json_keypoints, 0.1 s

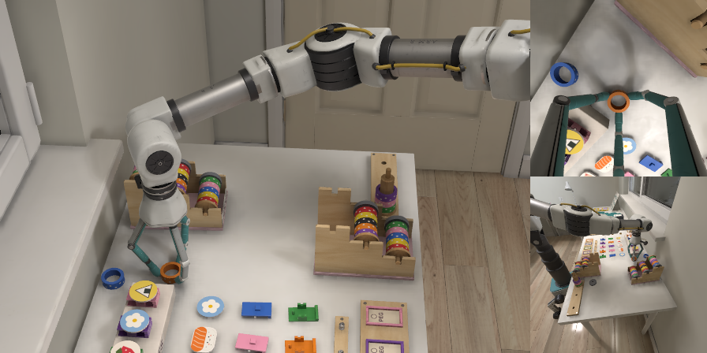R 669 -335 15, 0 0 -100, -100 8 0, 38, tips 0 -26 199, 22 13 199, -21 12 199. Base. Camera 629 727 1115, -10 -76 -64, -99 15 -2
{"arm": {"points": [669.3, -334.8, 135.1, 697.9, -336.9, 15.0, 640.3, -332.6, 15.1], "thumb": [0.0, -25.9, 198.7], "index": [21.8, 13.5, 198.7], "middle": [-20.9, 12.4, 198.8]}, "base": [0.0, 0.0, 0.000]}

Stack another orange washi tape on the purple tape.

{"arm": {"points": [662.5, -335.6, 157.4, 683.6, -337.2, 37.3, 641.0, -333.9, 37.4], "thumb": [0.0, -6.3, 193.1], "index": [-1.5, -1.4, 190.1], "middle": [2.7, -1.7, 190.1]}, "base": [-0.1, 0.0, 0.000]}
